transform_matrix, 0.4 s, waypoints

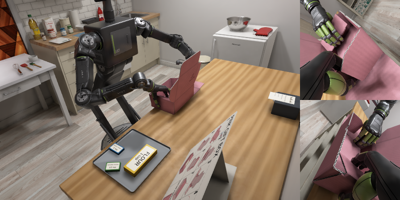R 454 -76 878, 28 7 -96, 8 99 10, 71, tips 15 10 124, 21 93 125, 4 99 125, -13 101 122, -27 86 110. L 479 129 861, 30 -15 -94, 7 99 -13, 0, tips 14 -42 123, 24 -54 126, 4 -53 124, -13 -51 123, -28 -52 109. Base. Camera 1023 -828 1519, -56 62 -55, 78 63 -7
right matrix: -0.955 0.079 0.285 0.454 0.104 0.992 0.073 -0.076 -0.277 0.100 -0.956 0.878; gripper: 0.071; thumb: 0.015 0.010 0.124; index: 0.021 0.093 0.125; middle: 0.004 0.099 0.125; ring: -0.013 0.101 0.122; little: -0.027 0.086 0.110
left matrix: -0.951 0.071 0.300 0.479 0.027 0.989 -0.147 0.129 -0.307 -0.132 -0.942 0.861; gripper: 0.000; thumb: 0.014 -0.042 0.123; index: 0.024 -0.054 0.126; middle: 0.004 -0.053 0.124; ring: -0.013 -0.051 0.123; little: -0.028 -0.052 0.109
base: 0.000 0.000 0.000

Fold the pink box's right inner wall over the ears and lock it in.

right matrix: -0.896 -0.064 0.438 0.468 -0.029 0.996 0.086 -0.079 -0.442 0.065 -0.895 0.878; gripper: 0.033; thumb: 0.017 0.042 0.118; index: 0.020 0.074 0.125; middle: 0.004 0.089 0.125; ring: -0.012 0.096 0.123; little: -0.027 0.091 0.109
left matrix: -0.959 0.065 0.277 0.478 0.028 0.991 -0.134 0.133 -0.284 -0.121 -0.951 0.842; thumb: 0.020 -0.072 0.108; index: 0.019 -0.035 0.117; middle: 0.005 -0.045 0.121; ring: -0.012 -0.044 0.119; little: -0.027 -0.050 0.109
